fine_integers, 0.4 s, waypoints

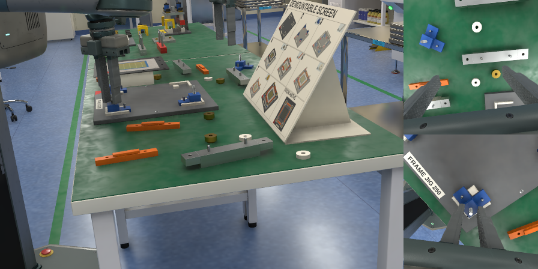R 305 79 53, 0 0 -100, 94 -33 0, 26. L 518 531 129, 0 0 -100, 48 -87 0, 128. Base. Camera 896 -1096 385, -27 90 -33, 96 26 -7
30541,7939,5319,-25606,-18168,-33,2640,51833,53144,12941,30401,7861,4,12800,0,0,0

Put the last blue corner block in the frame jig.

30775,7384,7863,-25608,-18170,-28,2640,52124,55237,12557,29732,10077,-16,9442,1,-1,1
